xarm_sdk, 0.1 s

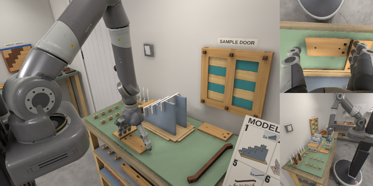R 411 152 61, 0 2 -100, -18 98 2, 152, tips 0 -95 174, 30 93 176, 0 94 177, -30 93 176. Base. Camera 93 -557 647, 43 81 -41, 86 -50 -11
arm.set_servo_cartesian([411.2, 151.6, 60.7, 179.0, 0.3, -169.6])
arm.set_gripper_position(850)
arm.move_thumb(0.0, -95.3, 174.0)
arm.move_index(30.3, 93.1, 176.4)
arm.move_middle(0.0, 93.7, 176.6)
arm.move_ring(-30.3, 93.4, 176.2)
base.move(0.0, 0.0, 0.0)

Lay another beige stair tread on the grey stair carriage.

arm.set_servo_cartesian([411.2, 151.7, 58.6, 179.0, 0.3, -169.6])
arm.move_index(30.3, 93.2, 176.3)
arm.move_middle(0.0, 92.7, 176.7)
arm.move_ring(-30.3, 93.7, 176.0)
